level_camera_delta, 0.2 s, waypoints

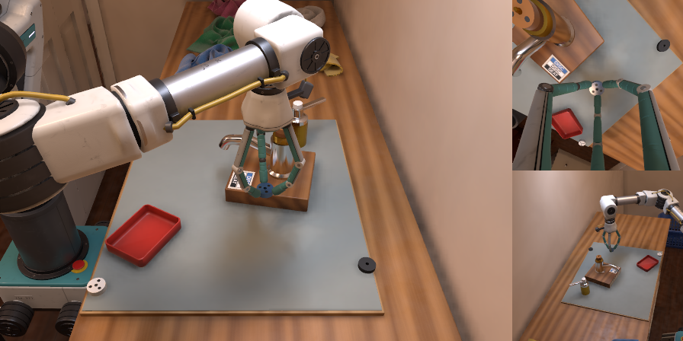R 14 532 603, 0 100 0, 14 0 -99, 25, tips 0 -20 198, 15 9 198, -16 9 199. Base. Camera 654, 0 63 77, 100 1 0

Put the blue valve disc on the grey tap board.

R494566484500500500485t500506499i490496497m511494497 B500500500
